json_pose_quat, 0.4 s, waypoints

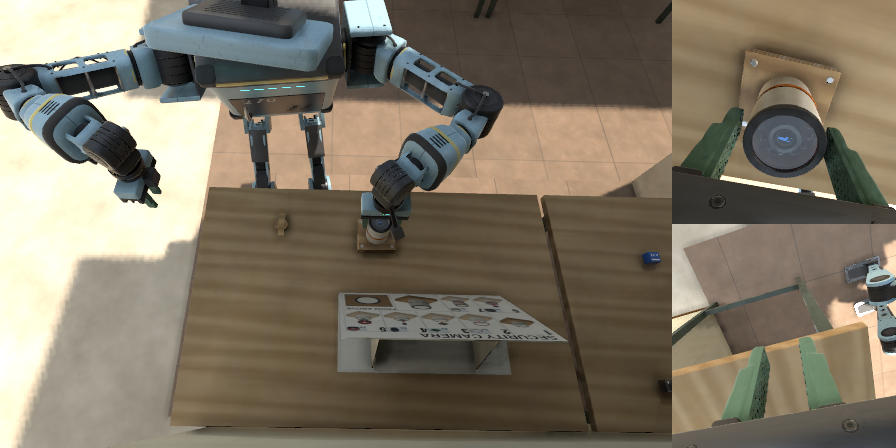R 405 -311 161, 0 1 -100, -98 18 0, 27. L 505 233 99, 0 1 -100, -14 -99 0, 66. Base. Camera 901 51 1016, -40 7 -91, 12 99 2
{"right": {"position": [0.405, -0.311, 0.161], "rotation": [0.003, -0.639, 0.769, 0.003], "gripper": 0.027}, "left": {"position": [0.505, 0.233, 0.099], "rotation": [0.002, -0.998, 0.069, 0.001], "gripper": 0.066}, "base": [0.000, 0.000, 0.000]}

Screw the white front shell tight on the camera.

{"right": {"position": [0.405, -0.311, 0.160]}, "left": {"rotation": [0.003, -0.953, -0.304, -0.002], "gripper": 0.052}}
